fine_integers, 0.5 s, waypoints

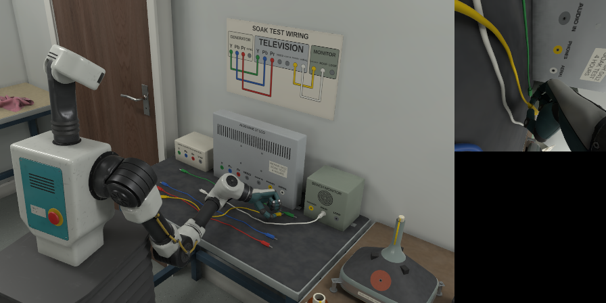R 546 -401 802, -16 -78 -60, 97 -23 3, 0, tips 17 38 104, 19 57 107, 6 45 63, -10 42 56, -22 41 51. Base. Camera -692 -798 1703, 81 39 -44, 44 -90 0
54606,-40141,80157,18836,14670,-9081,0,1673,3785,10442,1882,5690,10728,643,4480,6251,-1033,4174,5621,-2177,4112,5089,0,0,0

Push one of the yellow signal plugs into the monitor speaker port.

54536,-40056,82275,18817,14663,-9112,0,1859,4786,9957,2078,4505,10069,643,4562,6203,-1033,4274,5421,-2099,4024,5146,-52,18,0
